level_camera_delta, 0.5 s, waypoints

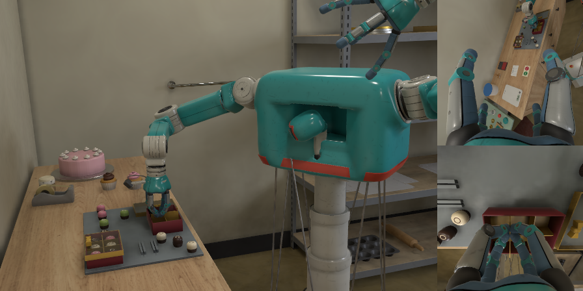R -207 540 1381, -2 100 0, 48 1 88, 1, tips 0 -8 122, 7 0 122, 0 7 122, -8 0 123. L 236 22 878, -75 58 32, 39 -1 92, 126, tips 0 73 123, 73 0 123, 0 -73 123, -73 0 123. Base. Camera 601, -1 23 97, 100 3 0

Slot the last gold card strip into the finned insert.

R500512500500500499499t500508496i488500492m501488493r511500493 L500500500 B500500500
